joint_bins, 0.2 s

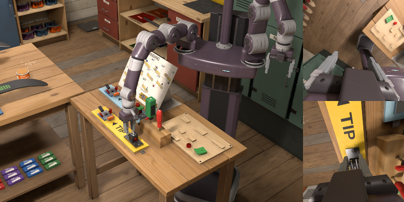R joints 18 77 -4 83 0 24 102, 496 -333 64, -1 0 -100, -86 50 1, 32. L joints 38 -6 1 133 0 52 -37, 249 333 429, 0 0 -100, 0 -100 0, 94. Torso joints 899. Base. Camera 2002 431 1346, -77 -33 -55, -39 92 0

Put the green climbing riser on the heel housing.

125 116 128 135 128 133 124 86 128 128 128 128 128 128 128 255 128 128 128 128
